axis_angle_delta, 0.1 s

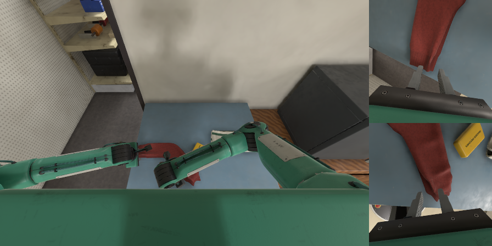R 299 7 871, 20 -30 -93, 43 -83 36, 35. L 411 250 875, 36 2 -93, -92 -14 -36, 35. Base. Head 0 54. Camera 127 3 1570, 58 0 -81, 0 -100 0

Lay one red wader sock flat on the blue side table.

right position: 0.0 -0.7 0.6; rotation: 0.41 -0.07 -0.91 18.0; gripper: 3.8
left position: 0.9 1.7 1.6; rotation: -0.17 0.28 0.94 18.0; gripper: 3.8
base: 0.0 0.0 0.0
